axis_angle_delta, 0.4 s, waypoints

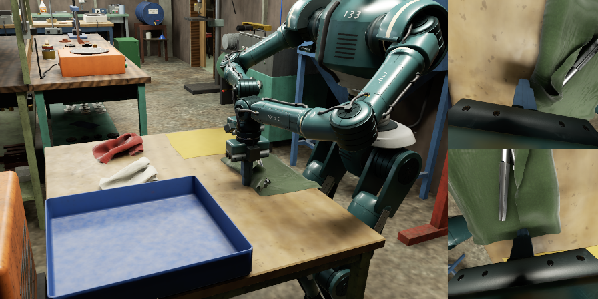R 326 -127 24, 0 0 -100, 100 1 0, 0. L 404 44 17, 0 1 -100, -100 1 0, 0. Base. Camera 873 958 518, -37 -85 -37, -92 40 2

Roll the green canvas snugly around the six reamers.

left position: 0.0 0.0 -0.2; gripper: 0.0
base: 0.0 0.0 0.0
